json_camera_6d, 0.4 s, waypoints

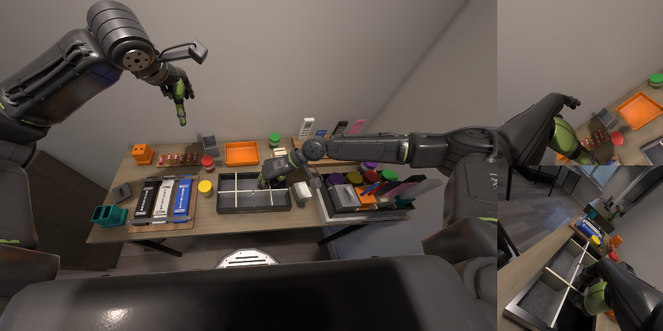R 79 71 628, -6 54 84, -99 3 -10, 7, tips 15 35 124, 24 57 125, 7 57 125, -10 43 56, -22 41 51. L -176 -164 466, 0 56 83, 6 82 -56, 96, tips 15 12 123, 23 -106 124, 6 -106 125, -10 -40 67, -21 -39 59. Base. Head -3 56. Camera 620, 0 -56 -83
{"right": {"position": [0.079, 0.071, 0.628], "rotation": [0.080, 0.839, -0.538, -0.995, 0.033, -0.097], "gripper": 0.007, "thumb": [0.015, 0.035, 0.124], "index": [0.024, 0.057, 0.125], "middle": [0.007, 0.057, 0.125], "ring": [-0.010, 0.043, 0.056], "little": [-0.022, 0.041, 0.051]}, "left": {"position": [-0.176, -0.164, 0.466], "rotation": [0.998, -0.049, 0.034, 0.060, 0.825, -0.562], "gripper": 0.096, "thumb": [0.015, 0.012, 0.123], "index": [0.023, -0.106, 0.124], "middle": [0.006, -0.106, 0.125], "ring": [-0.010, -0.040, 0.067], "little": [-0.021, -0.039, 0.059]}, "base": [0.000, 0.000, 0.000], "head": [-0.060, 0.973]}

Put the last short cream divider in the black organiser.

{"right": {"position": [0.109, 0.041, 0.600], "rotation": [-0.041, 0.842, -0.538, -0.998, -0.065, -0.026], "gripper": 0.015, "thumb": [0.015, 0.032, 0.124], "index": [0.024, 0.062, 0.125], "middle": [0.007, 0.063, 0.126], "ring": [-0.010, 0.040, 0.063], "little": [-0.021, 0.040, 0.057]}, "left": {"position": [-0.175, -0.164, 0.465], "rotation": [0.998, -0.049, 0.034, 0.060, 0.826, -0.561], "gripper": 0.096, "thumb": [0.015, 0.012, 0.123], "index": [0.023, -0.106, 0.124], "middle": [0.006, -0.106, 0.125], "ring": [-0.010, -0.040, 0.068], "little": [-0.021, -0.039, 0.059]}, "base": [0.000, 0.000, 0.000], "head": [-0.061, 0.961]}
